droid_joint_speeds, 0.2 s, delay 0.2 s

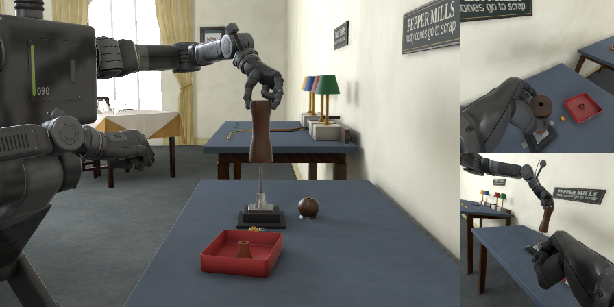R joints 44 50 -75 133 -141 21 -139, 279 36 165, -9 65 -75, 57 65 50, 0, tips 21 44 80, 17 48 124, 6 43 75, -10 41 66, -22 39 60. L joints 106 83 -99 116 89 -45 55, 464 289 294, 8 -57 -82, -99 -14 0, 32, tips 16 -14 124, 15 -78 125, 6 -45 63, -10 -43 56, -22 -42 51. Torso joints 297. Base. Camera 975 -861 355, -46 88 -14, 89 46 -1

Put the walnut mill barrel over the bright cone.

[0.00, 0.00, 0.00, 0.00, 0.00, 0.00, 0.00, 1.00, 0.000, 0.000, 0.000, 0.000, 0.000, 0.000, 0.000, 0.000, 0.000, 0.000, 0.000, 0.000, 0.000, 0.000, 0.000, -0.24, -0.08, -0.35, -0.07, -0.41, 0.52, 0.17, 0.83, 0.000, 0.000, 0.000, 0.000, 0.000, 0.000, 0.000, 0.000, 0.000, 0.000, 0.000, 0.000, 0.000, 0.000, 0.000, 0.000, 0.000, 0.000, 0.00]
